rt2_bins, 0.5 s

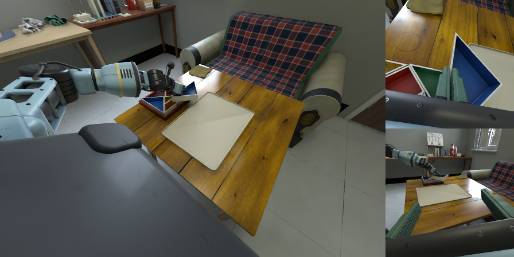R 469 -281 897, 36 93 -7, 91 -33 27, 110. L 656 481 717, 79 2 -62, 4 -100 1, 3. Base. Head 40 52. Camera 218 48 1145, 47 40 -79, 64 -77 0

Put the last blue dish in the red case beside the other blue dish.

0 128 128 128 128 128 128 0 84 206 127 126 128 128 255 128 128 128 128 128
